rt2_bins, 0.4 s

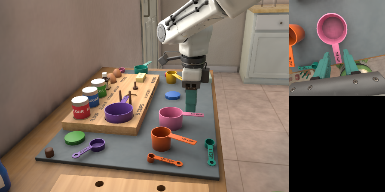R 519 111 90, 0 0 -100, -4 -100 0, 34. Base. Camera 502 810 436, 20 -89 -41, -98 -20 -4

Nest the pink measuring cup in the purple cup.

0 128 128 120 128 129 129 162 128 128 128
